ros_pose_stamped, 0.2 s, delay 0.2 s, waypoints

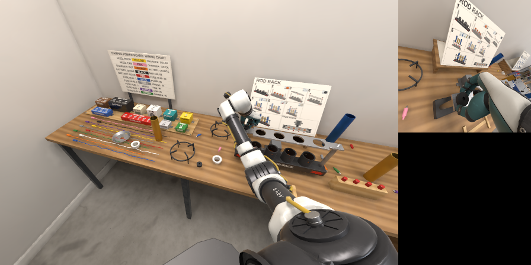R 490 -547 252, 1 1 -100, 7 -100 -1, 27, tips 15 25 124, 24 67 125, 6 67 125, -10 41 58, -21 40 52. Base. Head -28 42. Camera 66 -44 763, 66 -35 -67, -47 -88 0
pose: {position: {x: 0.4902, y: -0.5471, z: 0.2515}, orientation: {x: -0.999, y: -0.036, z: -0.005, w: 0.004}}
gripper: {position: 0.0268}
thumb: {thumb_x: 0.0148, thumb_y: 0.0250, thumb_z: 0.1244}
index: {index_x: 0.0243, index_y: 0.0670, index_z: 0.1254}
middle: {middle_x: 0.0061, middle_y: 0.0666, middle_z: 0.1252}
ring: {ring_x: -0.0098, ring_y: 0.0408, ring_z: 0.0576}
little: {little_x: -0.0214, little_y: 0.0399, little_z: 0.0521}
base: {forward: 0.0000, left: 0.0000, turn_left: 0.000}
head: {pan: -0.487, tilt: 0.733}

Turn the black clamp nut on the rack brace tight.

pose: {position: {x: 0.4908, y: -0.5461, z: 0.2524}, orientation: {x: -0.954, y: 0.299, z: 0.000, w: 0.005}}
gripper: {position: 0.0128}
thumb: {thumb_x: 0.0167, thumb_y: 0.0381, thumb_z: 0.1210}
index: {index_x: 0.0232, index_y: 0.0599, index_z: 0.1236}
middle: {middle_x: 0.0056, middle_y: 0.0621, middle_z: 0.1227}
ring: {ring_x: -0.0099, ring_y: 0.0411, ring_z: 0.0569}
little: {little_x: -0.0210, little_y: 0.0401, little_z: 0.0519}
base: {forward: 0.0004, left: 0.0002, turn_left: 0.000}
